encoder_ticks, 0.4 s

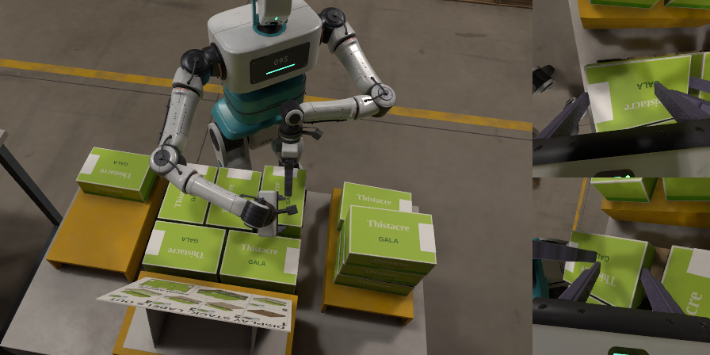R joints 67 40 -67 77 -74 92 -23, 470 -156 919, -29 49 -82, 76 -40 -51, 81. L joints 73 6 -86 110 -119 96 160, 360 -67 912, 23 -9 -97, 82 -51 25, 128. Torso joints 389. Base. Camera 1025 -507 2068, -50 27 -82, 45 89 1
2806,2505,1290,2923,1201,3090,1781,81,2882,2113,1073,3304,691,3135,3865,128,389,0,0,2048

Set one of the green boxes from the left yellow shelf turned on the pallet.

2804,2496,1287,2896,1205,3095,1763,77,2879,2114,1070,3308,681,3133,3865,126,389,0,0,2048
